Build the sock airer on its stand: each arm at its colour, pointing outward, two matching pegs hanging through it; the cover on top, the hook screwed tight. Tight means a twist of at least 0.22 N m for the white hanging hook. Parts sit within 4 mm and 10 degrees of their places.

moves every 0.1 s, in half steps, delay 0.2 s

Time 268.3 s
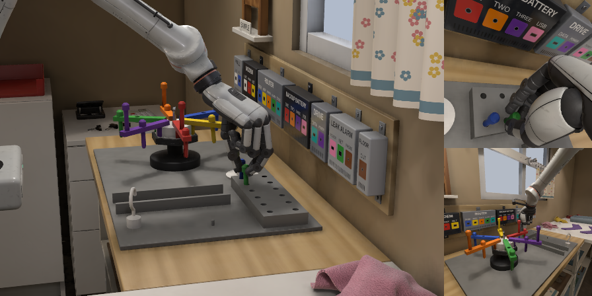C516 R513625646500600500593500464007t522551677i534578678m509581679r486557592l470556583e390510661

Rr500500496
Rr500501496l500501497
R498496499r499501496l500501497
R498490499
R498466499r499501497l500501497
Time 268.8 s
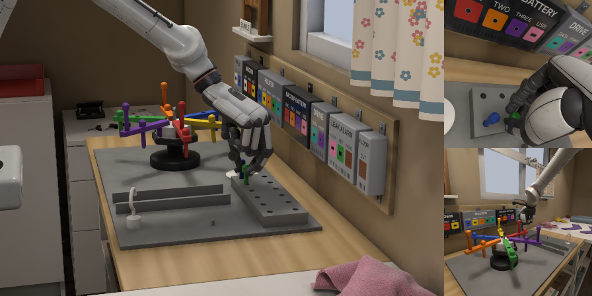C516 R513625646500600500593500464007t522551677i534578678m509581679r487557586l470557577e390510661

R496440501
R490414506
R484404514t499509498r500502499l500501499
R472404527500502500500
R458412540499506502500t500510497i499496498m500494498r500502499
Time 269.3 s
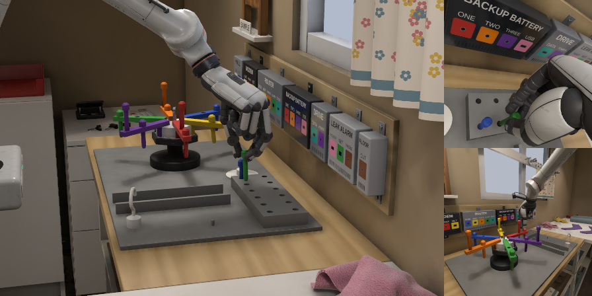C516 R512614646500600500593500464007t522551677i534578678m509581679r486558581l469559574e385507661

R446420551499506502500t500511496i499495498m500493497r500502499
R441428556499506502500
R437438561499506502500l500500499
R434444565501506502500r499500499
R430452566501508502500
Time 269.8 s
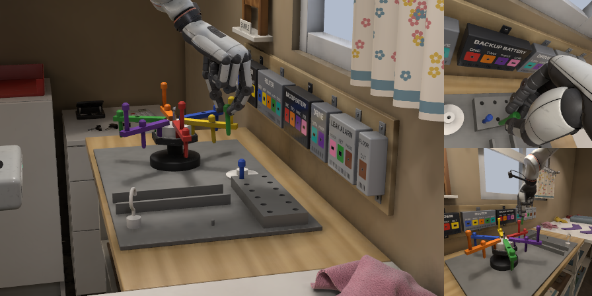C516 R501591657501600500592499460007t522552677i534578678m509581679r486561580l469560573e367501665

R427456567501508502500
R427462569501506502500
R426466573501506504500
R426472573501508504500
R426478573501508504500
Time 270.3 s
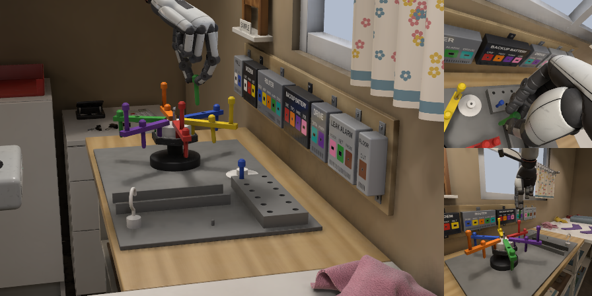C516 R482578675502600500589498454007t522551677i534578678m509581679r485561579l468560572e349499665

R424484572501508502500
R423490574501508502500
R423500574501508504500
R426512573501508504500
R431530568501506504500
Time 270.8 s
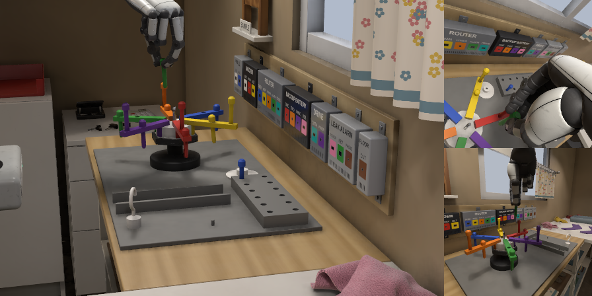C516 R462572695502600500585498447007t522551677i534578678m509581679r485561579l468560572e339500660

R440542558501506504500
R461552537
R480552519501502502500
R492538508
R497516503t499510497
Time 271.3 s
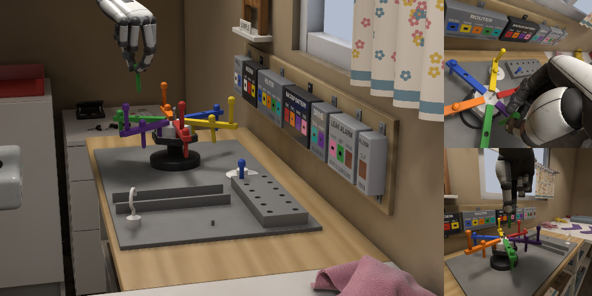C516 R445580711501600499581499442007t522551677i534578678m509581679r485561579l468560572e340500657

Rt500511497
R499500498t499508498i499497499m499494498
hold
Rl501500501
hold
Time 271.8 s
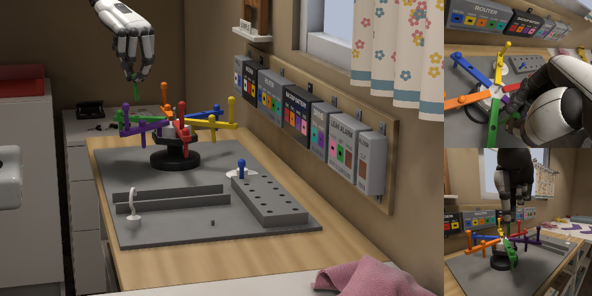C516 R444586712500600500581500441007t522551677i534578678m509581679r485561579l468560572e341500658

hold
R501500498
hold
R501500498
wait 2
R502518499499500504500
R504536501498500508500
R502540501
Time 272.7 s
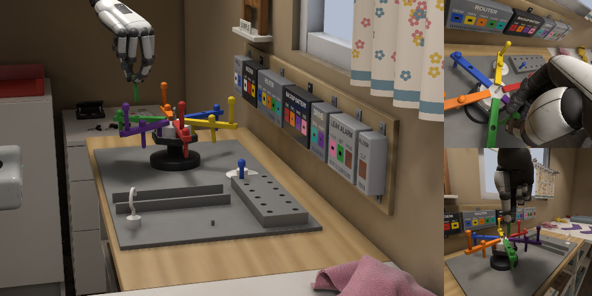C516 R444586712500600500581500442007t521551677i534578678m509581679r485561580l468560573e341500658

R501530498
R499522498500500500500t500509497m500494497
R501516498l501500500
R500510500
R499508498
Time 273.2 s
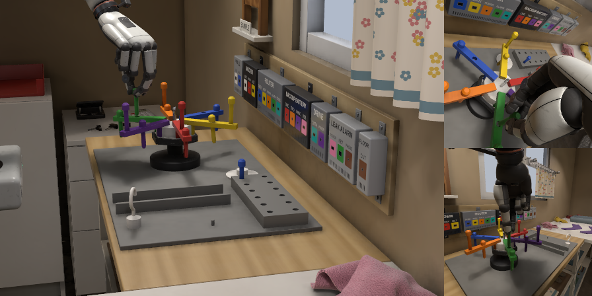C516 R445595712496600499581502442007t521551677i534578678m509581679r485561580l468560573e344499661

R499506498
R501504498
R501504498
hold
Rt499511497i499496498m500493497
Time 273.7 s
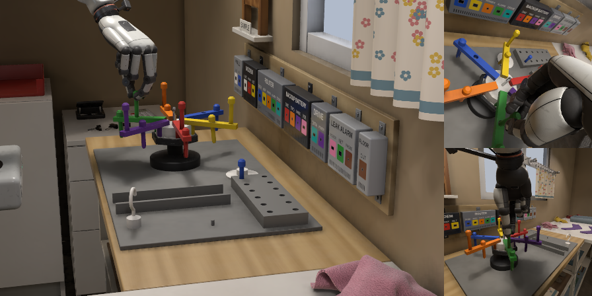C516 R445597712497600499581502442007t522551677i534578678m509581679r485561580l469560572e345499662

Ri499495498
hold
hold
Rt500506499i500498500m500496499
Rt500500499i499500500m500499500l500500501
R498500499t500499500i500501500m500501500l500500501
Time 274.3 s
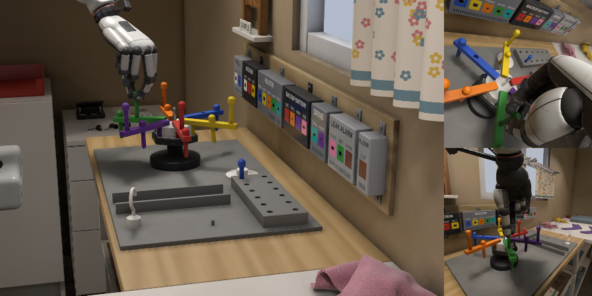C516 R445597712497600499581502442007t521551677i534578678m509581679r485561580l469560572e345499662

Rt500498500i500502500m500502500l501500500
R501498498t500498500i500503500m500503500l501500500
R501496498t500498500i500503500m500503500
R501490498t500494500i500509500m500507499r501497504l501498503
R499482498t500496500m500505499r501495505l500499505
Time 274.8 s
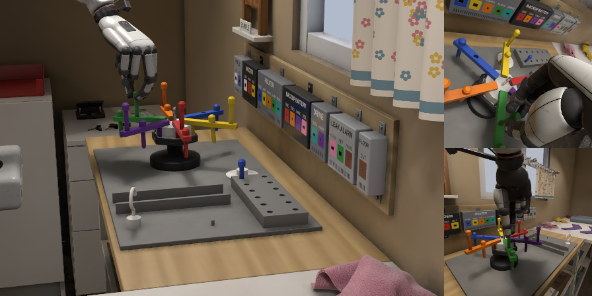C516 R445597712497600499581502441012t521548677i534580678m509584679r485561580l468560573e345499662

R501466498i500506500r500498509l501499506
R506454493r500499505l501499503
R522452479500498500500r500500504l502497505
R539462463500494500500r500500503l501497504
R561474446500492500500r500500503l501498504
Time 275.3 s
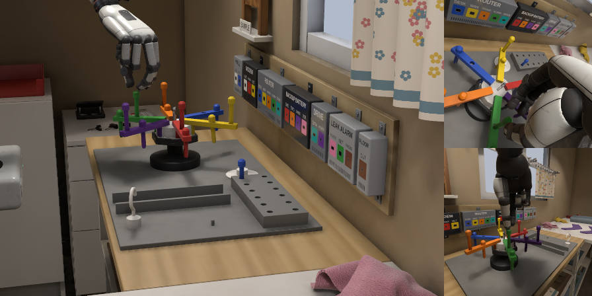C516 R447588710497600499581502442023t521544677i534589678m509589678r486557588l469557579e343500660

R577482434501492498500r500500503l500500503
R583494428501492498500r500500503
R583502426501490496500
R584510424501490496500
R583514426499492496500
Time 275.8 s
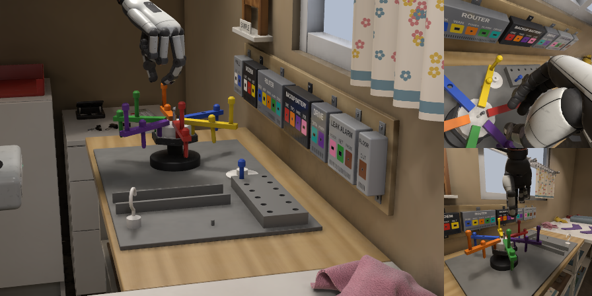C516 R464584696496600499585503448024t521544677i534589678m509589678r486557593l470555584e344499663

R580522429499492496500
R582526429500492494500
R580532431500492494500
R578538430499492496500
R575546434499492496500
